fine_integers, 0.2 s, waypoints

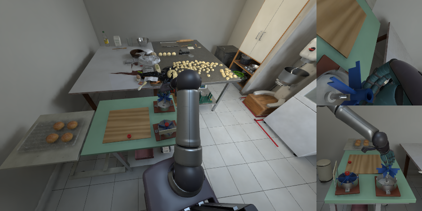R 679 -126 168, 31 -11 -94, 34 94 0, 19, tips 15 28 124, 21 62 125, 4 63 125, -13 57 121, -27 59 109. Base. Camera 19 130 810, 64 -19 -74, -29 -96 0
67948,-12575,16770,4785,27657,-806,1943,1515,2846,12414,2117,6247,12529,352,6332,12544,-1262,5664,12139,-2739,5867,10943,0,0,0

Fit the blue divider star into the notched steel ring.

67759,-12538,14867,4667,27682,-790,482,1602,4031,12117,2071,5549,12326,447,5841,12403,-1259,5610,12135,-2747,5860,10945,-8,21,-1
